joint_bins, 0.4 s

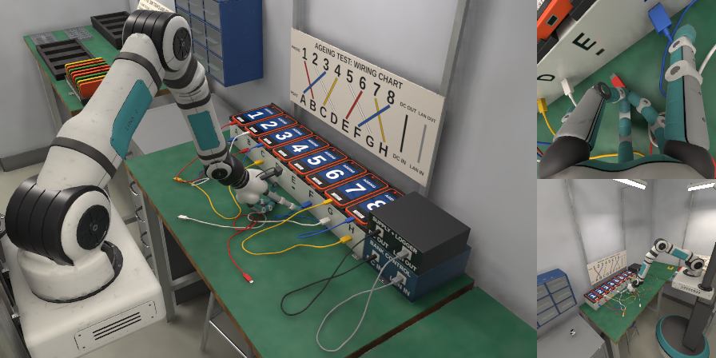R joints -37 55 104 -123 25 -28, 616 304 18, 64 3 -77, -76 -4 -64, 0, tips 0 -8 144, 95 -31 143, 7 5 144, -7 5 144, -90 -29 144. Torso joints 737. Base. Camera 34 -646 861, 43 71 -57, 85 -52 -1

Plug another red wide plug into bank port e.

128 118 131 141 126 113 0 128 127 131 139 124 119 130 129 131 127 129 131 109 122 116 128 128 128 128
